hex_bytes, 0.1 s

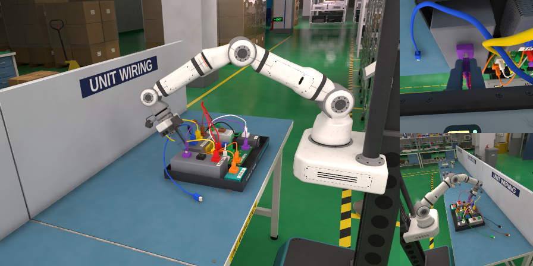R -80 516 1182, 53 82 -23, 39 0 92, 11. Base. Camera 636, -1 37 93, 100 4 0

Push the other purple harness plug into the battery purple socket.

7F980280A800800800FFF800800800
